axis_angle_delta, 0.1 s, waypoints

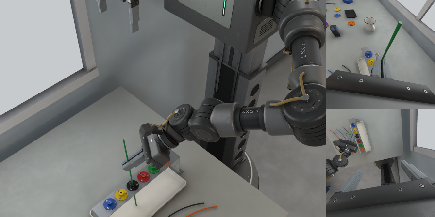R 458 -9 522, 0 0 -100, 0 -100 0, 110. L 602 160 201, 68 -40 -61, -54 -84 -6, 3. Camera 960 657 1078, -48 -48 -73, -71 70 0

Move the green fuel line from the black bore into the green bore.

right position: 0.0 0.0 0.0
left position: 0.1 0.1 2.3; rotation: -0.70 0.71 0.14 0.5; gripper: 0.0
